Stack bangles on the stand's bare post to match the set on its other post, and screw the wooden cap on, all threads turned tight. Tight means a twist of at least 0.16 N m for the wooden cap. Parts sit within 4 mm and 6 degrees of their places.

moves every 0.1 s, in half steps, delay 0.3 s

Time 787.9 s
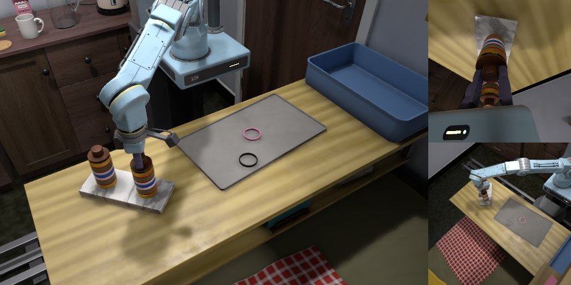C543 R454662402500600500503500400028e470603482

R493504502500586497500
R492504504500584500500
R496504502500556500500
R499504502500540500500
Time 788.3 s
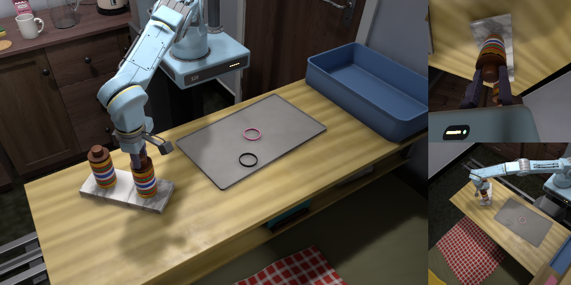C543 R453662402500600500461500408028e470604481

R499504502500538500500
R499504502500536500500
R499504502500534500500
R499504502500536500500
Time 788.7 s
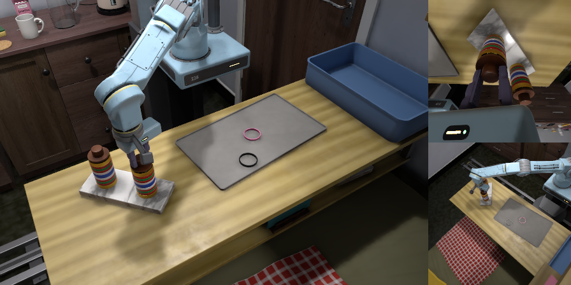C543 R451662403500600500426500432028e472603482

R499504502500536500500
R499504502500534500500
R500504503500536500500
R500504503500536500500
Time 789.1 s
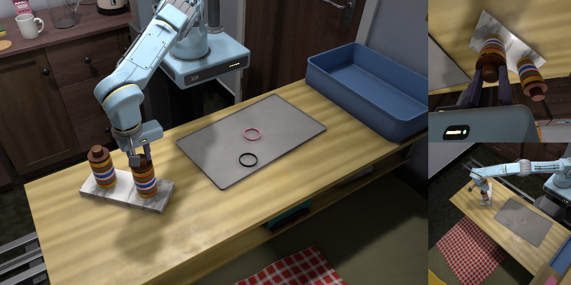C543 R451662404500600500412500452028e473603482

R500504503501536498500
R500504503501542498500
R502504507498570499500
R503504510498590499500
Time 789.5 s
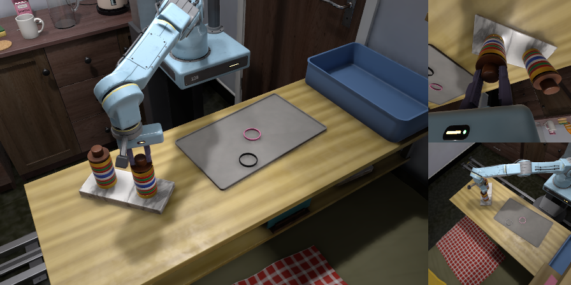C543 R450662405499600500403500477028e475602482

R502504507500568500500
R502504504501534498500
R502504501500520500500
R502504501500518500500
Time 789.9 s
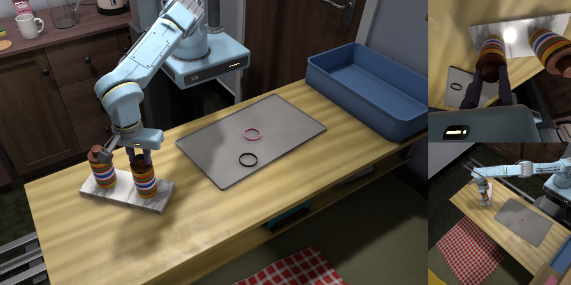C543 R451662406500600500405500532028e479602482

R502504501500518500500
R502504501500516500500
R500504500500510500500
hold
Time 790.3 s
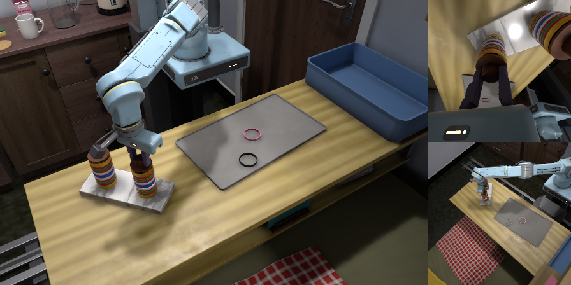C543 R451662407500600500411500546028e480602482

hold
R500502500500498500510
R500500500
R496500502
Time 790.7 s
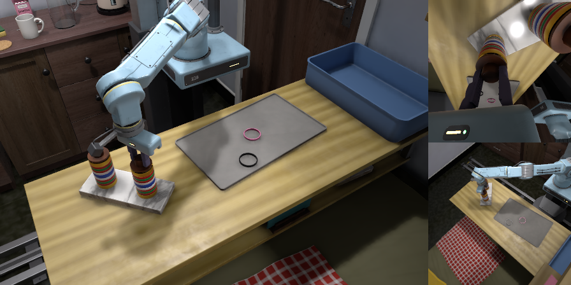C543 R451662407500600500416500554028e481602482

R493500502500496500500
R493500499500476500500
R495500493500452500500
R496498489500422500500
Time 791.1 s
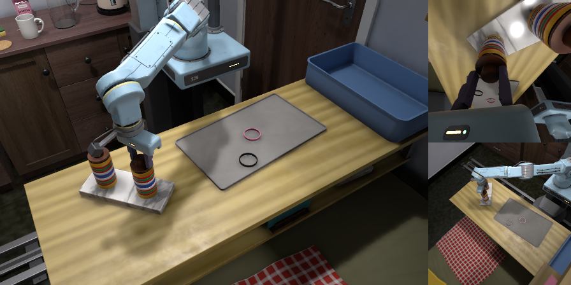C543 R451662407500600500415500553039e481601483

R497498485500398500500
R501498483500392500500
R504500483500394500500
R508500483500390500500
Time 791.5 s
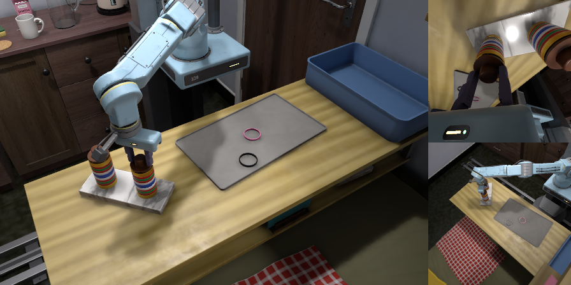C543 R449662406500600500401500510039e475602482

R510500487500392500500
R513500490500394500500
R515500491500394500500
R515500494500392500500
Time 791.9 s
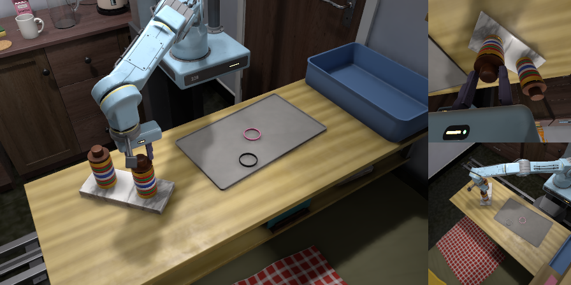C543 R450662403500600500418500442039e471604481

R518500497500392500500
R517500501499392502500
R516500505499394502500
R517498511500392500500
